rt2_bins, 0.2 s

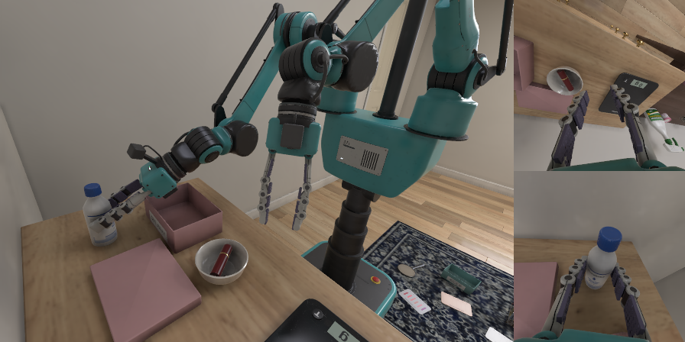R 907 -162 944, 82 -22 -53, -26 -96 0, 43. L 683 127 1022, 28 20 -94, -59 81 0, 44. Camera 959 349 1269, -62 -66 -43, -75 66 7

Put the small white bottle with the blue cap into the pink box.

0 128 128 128 128 128 128 171 128 128 128 128 128 128 158
